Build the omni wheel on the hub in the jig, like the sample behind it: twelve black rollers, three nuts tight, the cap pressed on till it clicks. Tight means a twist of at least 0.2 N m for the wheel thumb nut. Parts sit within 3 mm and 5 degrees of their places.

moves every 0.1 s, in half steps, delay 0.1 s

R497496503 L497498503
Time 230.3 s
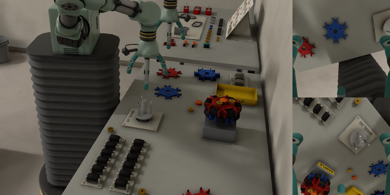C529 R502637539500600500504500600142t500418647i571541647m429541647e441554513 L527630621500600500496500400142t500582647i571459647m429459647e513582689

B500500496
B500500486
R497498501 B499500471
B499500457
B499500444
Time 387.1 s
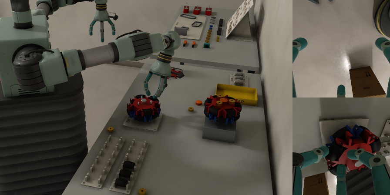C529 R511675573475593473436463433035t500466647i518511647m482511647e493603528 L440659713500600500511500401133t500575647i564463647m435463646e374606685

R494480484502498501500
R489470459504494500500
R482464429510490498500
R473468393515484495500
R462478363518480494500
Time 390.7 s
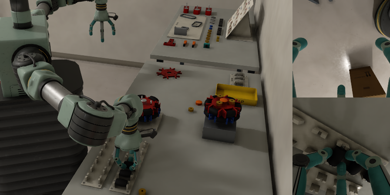C529 R487695480500600500476500403023t500473649i513508648m487508648e467610418 L440659713500600500511500401133t500575647i564463647m435463646e375606685

Rt500514495i494495498m504495499
Ri494494497m505494498
Rt500514494i494492496m506492496
Rm506491496
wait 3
R497496497
R497486497
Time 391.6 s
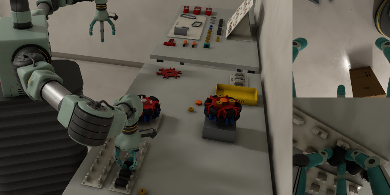C529 R487695480500600500476500403021t500474648i513508648m487508648e467610418 L440659713500600500511500401133t500575647i564463647m435463646e375606685

R500472500500502500500
R505456513501510503500
R512442533502520505500
R525434565502538510500
R538432594501554513500
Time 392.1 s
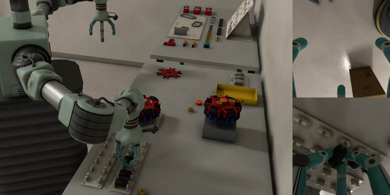C529 R488689482499600501471500404021t500474648i513508648m487508649e467608418 L440658712500600500511500401133t500575647i564463647m435463646e375606685

R551436626499572517500
R561442649498586521500e612476632
R565446664496596524500e609482648
R567448671493600527500e600486659
R566450673491600527500
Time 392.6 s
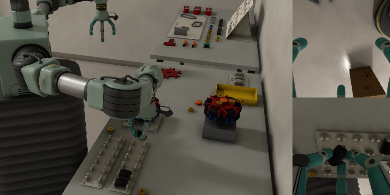C529 R498678507487599503429493430021t500474648i513508648m487508649e484603437 L440659713500600500511500401133t500575647i564463647m435463646e375606685

R566450673488600528500
R568454674486598529500
R565460671483596530500
R557476659482588527500
R545492640481578525500
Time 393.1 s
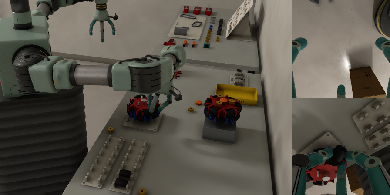C529 R511670540472596507405472487021t500475648i513508648m487508649e499603468 L440659713500600500511500401133t500575647i564463647m435463646e375607685

R528510609484560517500
R510522578488544512500
R498526547
R491524522
hold
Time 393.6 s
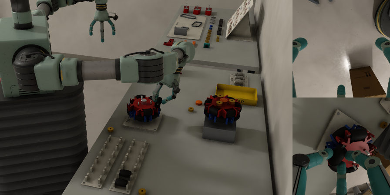C529 R515672558464593509410463522021t500475648i513508648m487508649e501607491 L440659713500600500511500401133t500575647i564463647m435463646e374607685

R494508500
R496502498
hold
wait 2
R497498497502500501500
R498500495504500500500
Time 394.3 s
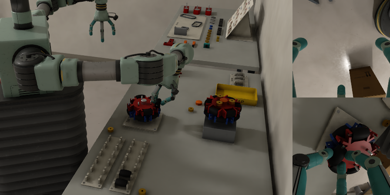C529 R514674559464593509410463523021t500475648i513508648m487508649e502608492 L440659713500600500511500401133t500575647i564463647m435463646e375607685

R498504495
R498508495504498500500
R497510497
R497512497
R497512497
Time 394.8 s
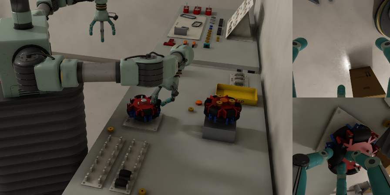C529 R514675559464593511410462522021t500475648i513508648m487508649e502610491 L440659713500600500511500401133t500575647i564463647m435463646e375607685

R497514497
R497512497
R499510497
hold
hold
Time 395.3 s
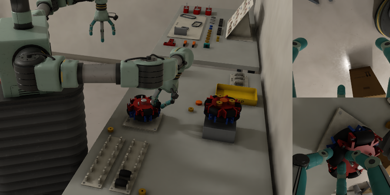C529 R514678559464593511410462521021t500475648i513508648m487508649e502611491 L440659713500600500511500401133t500575647i564463647m435463646e375607685

Ri497496498
Ri495494497m505493497
Rt500512495i494493496
Rt500510496i494491496
Rt500494499i501496498m496502500
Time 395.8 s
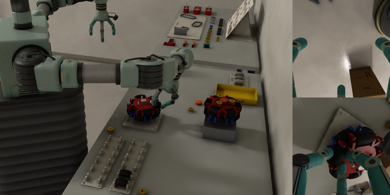C529 R515678559464593511410462521022t500475647i513509648m487509649e502611491 L440659713500600500511500401133t500575647i564463647m435463646e375607685

Rt500496498i505498499
Rt500496498i505499500
Rt500494499i506502501m496503500
R497498497t500492501i506505502m496503501
Rt500495502i505508503m499502501
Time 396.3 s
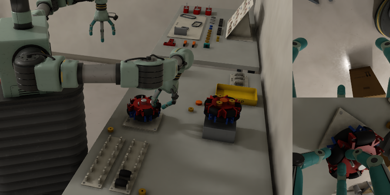C529 R514679559464593511410462521030t500469645i516508647m484511648e502612491 L440659713500600500511500401133t500575647i564463647m435463646e375607685

Ri502508502m501499500
Ri499506502m502498501
Ri498502501m502497500
Ri497496500m501499500
Ri496492499
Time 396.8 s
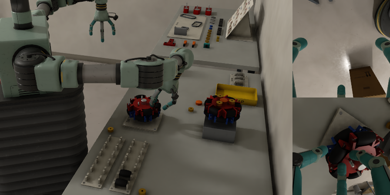C529 R514678559464593511410462521037t500464647i517516650m484511649e502611491 L440659713500600500511500401133t500575647i564463647m435463646e375607685

Ri495489497
Ri497491497
Ri501494498
Ri504500500
Ri504504500m499501500
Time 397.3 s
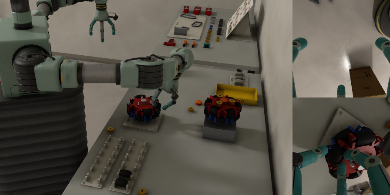C529 R514678559464593511410462521030t500464647i513506647m485510649e502611491 L440659713500600500511500401133t500575647i564463647m435463646e375607685

Ri503507501
Ri502508501m498502500
R499496497i500503501
R499490497i500500501m498501501
R500480494i499498501m499500501
